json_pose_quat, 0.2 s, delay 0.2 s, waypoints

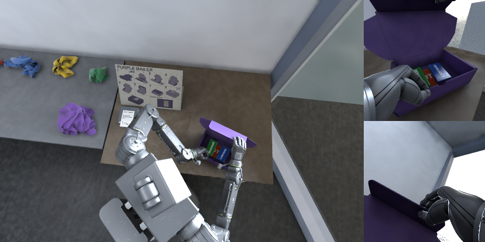R 526 -19 251, 66 64 -39, 38 16 91, 0, tips 13 36 103, 21 45 105, 4 46 104, -11 46 102, -22 47 91. L 377 23 72, 14 -56 -82, -94 -33 7, 0, tips 14 -36 102, 15 -46 104, 4 -47 104, -10 -47 102, -21 -47 92. Base. Camera 106 -76 1374, 23 27 -94, 76 -65 -1
{"right": {"position": [0.526, -0.019, 0.251], "rotation": [0.178, 0.383, 0.741, 0.522], "gripper": 0.000, "thumb": [0.013, 0.036, 0.103], "index": [0.021, 0.045, 0.105], "middle": [0.004, 0.046, 0.104], "ring": [-0.011, 0.046, 0.102], "little": [-0.022, 0.047, 0.091]}, "left": {"position": [0.377, 0.023, 0.072], "rotation": [0.201, 0.782, -0.545, 0.228], "gripper": 0.000, "thumb": [0.014, -0.036, 0.102], "index": [0.015, -0.046, 0.104], "middle": [0.004, -0.047, 0.104], "ring": [-0.010, -0.047, 0.102], "little": [-0.021, -0.047, 0.092]}, "base": [0.000, 0.000, 0.000]}

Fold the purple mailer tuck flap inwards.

{"right": {"position": [0.518, -0.023, 0.261], "rotation": [0.132, 0.417, 0.766, 0.471], "thumb": [0.014, 0.058, 0.092], "index": [0.017, 0.030, 0.097], "middle": [0.004, 0.041, 0.101], "ring": [-0.010, 0.041, 0.099], "little": [-0.022, 0.048, 0.091]}, "left": {"rotation": [0.202, 0.781, -0.545, 0.228], "thumb": [0.017, -0.058, 0.089], "index": [0.017, -0.033, 0.098], "middle": [0.003, -0.041, 0.100], "ring": [-0.010, -0.045, 0.101], "little": [-0.022, -0.048, 0.092]}, "base": [0.001, 0.000, 0.000]}
